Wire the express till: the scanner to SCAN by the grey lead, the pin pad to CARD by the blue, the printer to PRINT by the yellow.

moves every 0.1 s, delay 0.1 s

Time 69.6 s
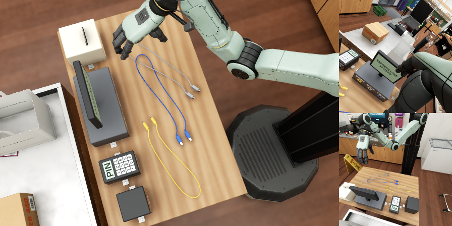C575 R483750369500600500407500462115t519487648i527625649m505626650r484626645e563753358

hold
Rm500498500
Ri497500500m500477498r500488501
Ri495500500m501448482r500451492
Ri493500499m502436455r502430465
Rm502455450r503441438
Rm502481465r503473446
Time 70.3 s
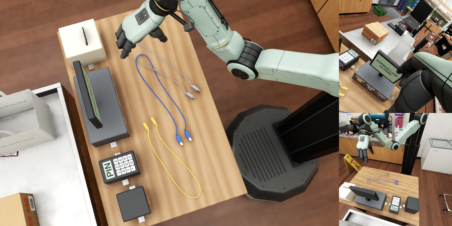C575 R483750369500600500407500462091t519487648i522623649m506572629r483575635e563753358

Rr501495471
Rm500498492r500500491
Ri500501500m500500494
R501504500499500499500t500503501i500497500m500500496r500500499
R503510500498499498500t500507501i500493500
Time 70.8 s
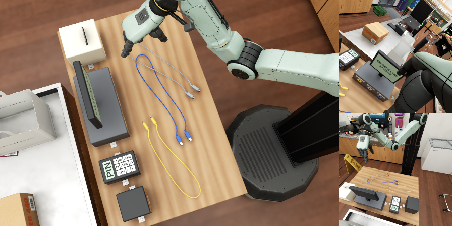C575 R483750369500600500407500462080t520487647i520621650m508552591r487548580e563753358

R507520501496498497500t500510501i500491500
R510530502493498495500t500511500i500491500
R513540503491497494500t500510500i500490500
R515548503489496493500t500510500i500490500
R517552503488497492500t500510500i500489500
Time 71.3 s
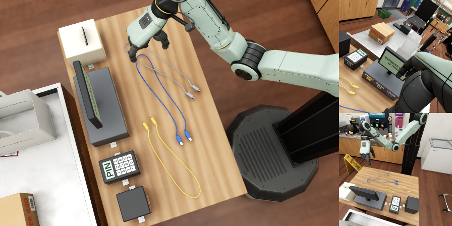C575 R487763370507599490409503459060t520501649i520607650m508552590r486548580e568759360

R517552502489497492500t500511500i500489500
R515549502490496492500t500511500i500489500
R513543502490497493500t500510500i500489500
R510532502493498495500t500510500i500490500
R507522501496499497500t500510500i501489500
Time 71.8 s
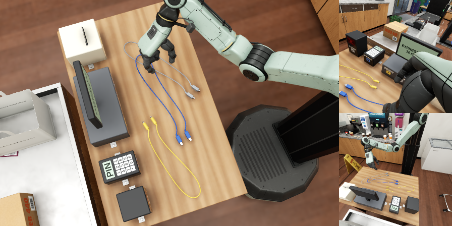C575 R496790370523593470413506452035t520517649i520590650m508552589r486548580e575765361

R504512500498499498500t500510500i500495500
Rt500510500i500495500
Rt500504499i500493499
Rt501518495i503478494m500500497r500501497
Rt500501500i499500500m500500501r500501500
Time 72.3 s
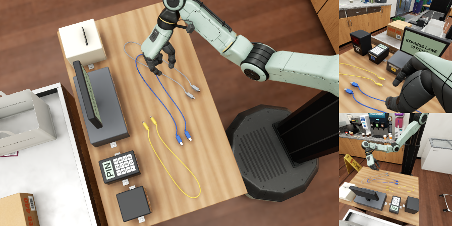C575 R499796370526591467414507450015t520531649i520579650m508552589r486548580e576766362

R500500499t500503500i500499500m500500501
R500500498t499494502i498512503r500500502
R500500498i499506501 B500500499
B500500498
B500500498
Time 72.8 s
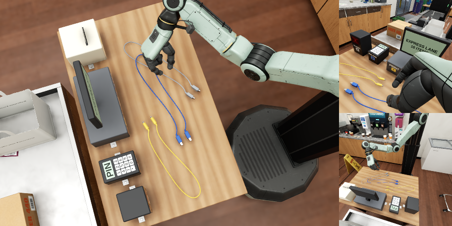C575 R499796369526591467414507450011t519535648i521577650m508552590r486549580e576766362

B500500497
R499499498 B500500497
R499499497500499500500 B500500496
R499500496 B500500496
R500500496 B500500495
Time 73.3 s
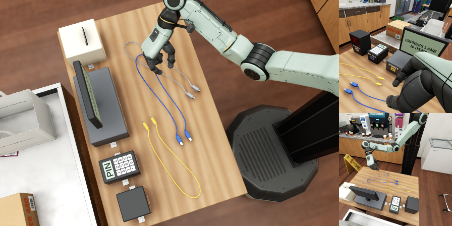C575 R499796370526591467413507451013t519534648i520578650m508552590r486549580e576766362

R500500496500499500500 B500500495
R499500495 B500500495
R498500494500499500500 B500500495
R498500494 B500500494
R498500494500499500500 B500500493
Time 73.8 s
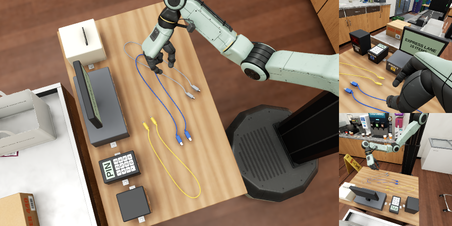C575 R499796371526591467413507451013t519534648i520578650m508552590r486549580e577766362

R499500494 B500500493
R499500493500499500500 B500500492
R498500492500498500500 B500500492
R498499491 B500500491
R498499491499498500500 B500500491
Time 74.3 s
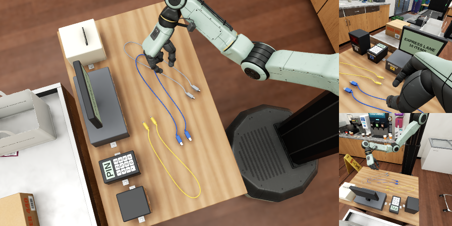C575 R499796372526591467413507451013t519534648i520578650m508552590r486549580e577767363

R498500491 B500500491
R497500490500498501500 B500500490
R497500489 B500500490
R497500489500498500500 B500500489
R497500488 B500500489
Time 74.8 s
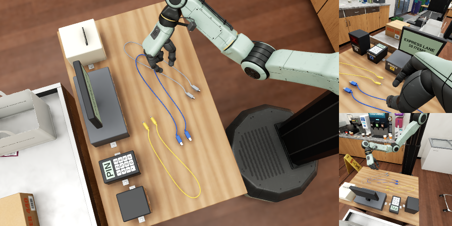C575 R499796372525591466413506452013t519534648i520578650m508552590r486549580e577767364

R497500488500498500500 B500500488
R497500488500497500500 B500500488
R497500488 B500500488
R497499487500498500500 B500500487
R497500486500497500500 B500500487
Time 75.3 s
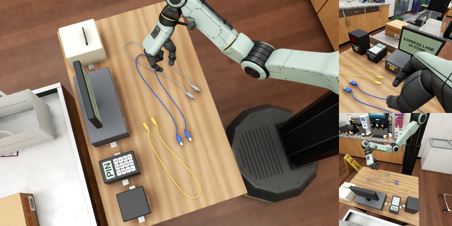C575 R499796373525591466413507452013t519534648i520578650m508552590r486549580e577768364

R496500486500497500500 B500500486
R496500485500498500500 B500500486
R496500485500498500500 B500500485
R497500485500497500500 B500500485
R496500484499497500500 B500500485
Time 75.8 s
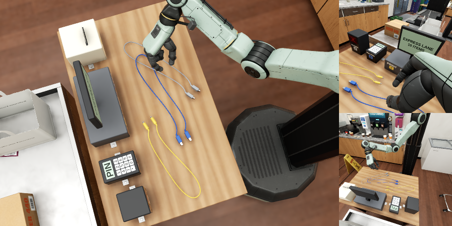C575 R499796374525591466412507452013t519534648i520578650m508552590r486549580e577768365

R495500483499497500500 B500500485
R496500483500497500500 B500500484
R496500483500497500500 B500500483
R496500483500497500500 B500500483
R495499482500497500500 B500500483
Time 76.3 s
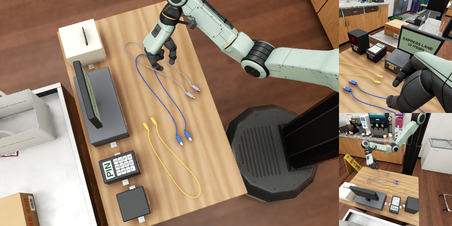C575 R500796374525591466412507452013t519534648i520578650m508552590r486549580e578769366

R495499481500497500500 B500500483
R495500481500497500500 B500500482
R495500481500496500500 B500500482
R495500481500496500500 B500500482
R495500480500497500500 B500500481
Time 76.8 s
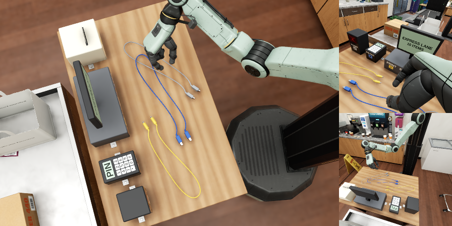C575 R500796375525591466412507453013t519534648i520578650m508552590r486549580e578769367

R495500479499497500500 B500500481
R494500479499496500500 B500500481
R494500479500496500500 B500500480
R494500479500496501500 B500500479
R495500479500496501500 B500500480
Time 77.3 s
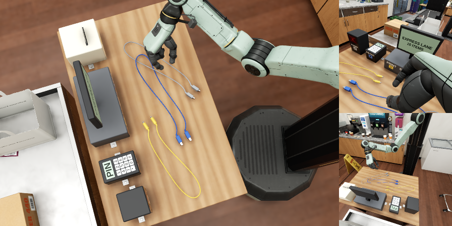C575 R500796375526590466412507453013t519534648i520578650m508552590r486549580e578770367

R495500478500496500500 B500500480
R494500477500496500500 B500500479
R494500477500496500500 B500500478
R494500478500496500500 B500500479
R494500477499496500500 B500500479
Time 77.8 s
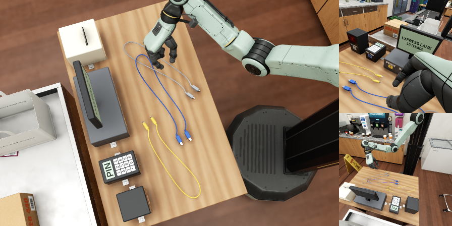C575 R500796376525591466412507453013t519534648i520578650m508552590r486549580e579771368

R494499476499496500500 B500500478
R493499476500496500500 B500500477
R493500476500496500500 B500500477
R493500476500496500500 B500500478
R494500475500496500500 B500500478
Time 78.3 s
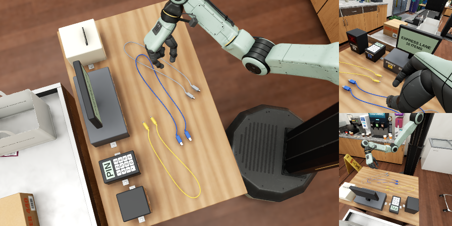C575 R500796376525591466412507454013t519534648i520578650m508552590r486549580e579771369

R494500475500496500500 B500500477
R493500475500495500500 B500500476
R493499475499495500500 B500500476
R493500475499496500500 B500500477
R493500474500496500500 B500500477
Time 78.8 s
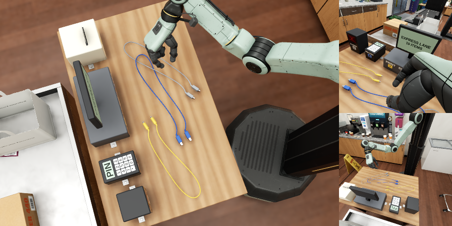C575 R501796377525591466412507454013t519534648i520578650m508552590r486549580e579771370

R493500474500495500500 B500500476
R493500474500495500500 B500500475
R493500474500495501500 B500500475
R493500474500496501500 B500500476
R493500473499496500500 B500500476
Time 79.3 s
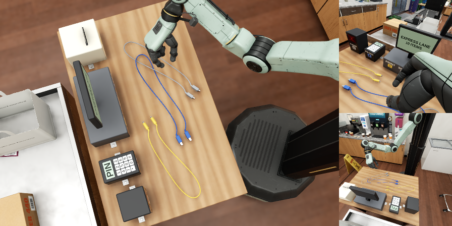C575 R501796377525591466412507454013t519534648i520578650m508552590r486549580e580772371

R493500473499495500500 B500500476
R492500473500495500500 B500500475
R492499473500495500500 B500500475
R493499474500495500500 B500500475
R493500473500495500500 B500500475
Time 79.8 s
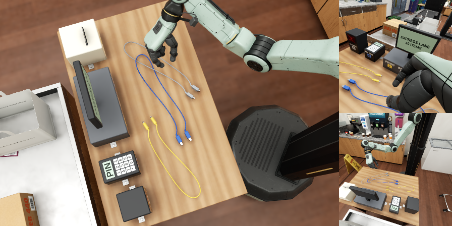C575 R501796377525591466411507454013t519534648i520578650m508552590r486549580e581772372

R493500472500495500500 B500500475
R492500472500495500500 B500500475
R492500473499496500500 B500500474
R493500473499496500500 B500500474
R493500473500495500500 B500500475
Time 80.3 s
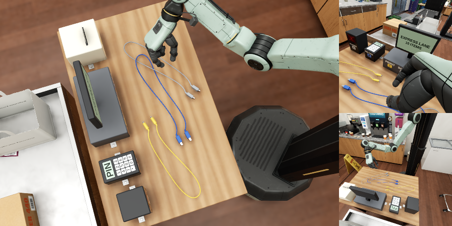C575 R501796377525591466411507455013t519534648i520578650m508552590r486549580e581772373

R492500472500495500500 B500500475
R492500471500495500500 B500500475
R492500472500495501500 B500500474
R492500473500495501500 B500500474
R493500473499495500500 B500500474
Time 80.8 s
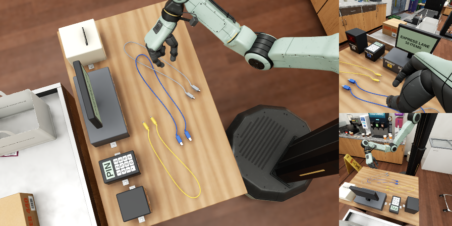C575 R501796377525591466411507454013t519534648i520578650m508552590r486549580e582772374

R493499472499495500500 B500500475
R492499472500495500500 B500500475
R492500472500495500500 B500500475
R492500472500495500500 B500500475
R492500472500495500500 B500500475
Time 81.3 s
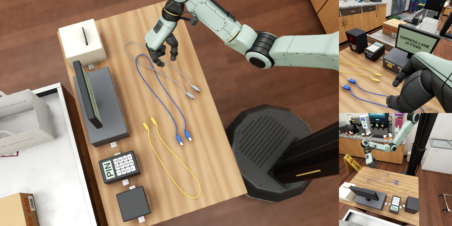C575 R501796378525591466411507454013t519534648i520578650m508552590r486549580e582772375

R492500473500495500500 B500500474
R493500473499496500500 B500500474
R493500473499496500500 B500500475
R492500472500495500500 B500500476
R492499472500495501500 B500500475
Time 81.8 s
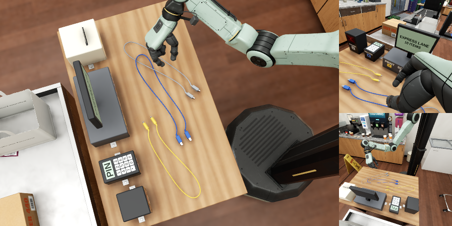C575 R501796378525590465411507455013t519534648i520578650m508552590r486549580e583771376

R492499473500495501500 B500500475
R493500473500495500500 B500500475
R493500473500495500500 B500500476
R492500473500495500500 B500500475
R492500473500495500500 B500500475
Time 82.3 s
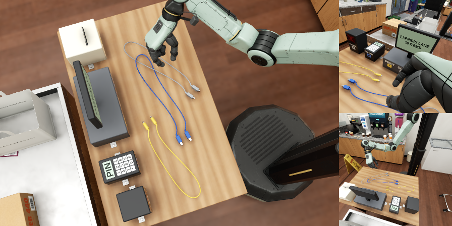C575 R501796378525591466411507455013t519534648i520578650m508552590r486549580e584771377

R493500474499495500500 B500500476
R493500473499496500500 B500500476
R492500473500496500500 B500500476
R493500474500495500500 B500500476
R493500473500495501500 B500500477
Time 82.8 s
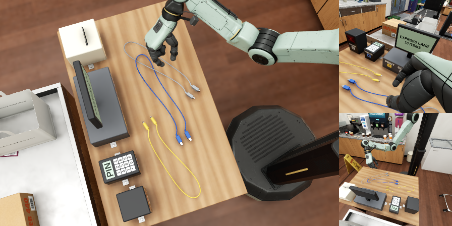C575 R501796378525591465411507455013t519534648i520578650m508552590r486549580e584770378

R493500474500495501500 B500500477
R493500475500495500500 B500500477
R493499475500496500500 B500500477
R493499475499496500500 B500500477
R493500475499496500500 B500500477
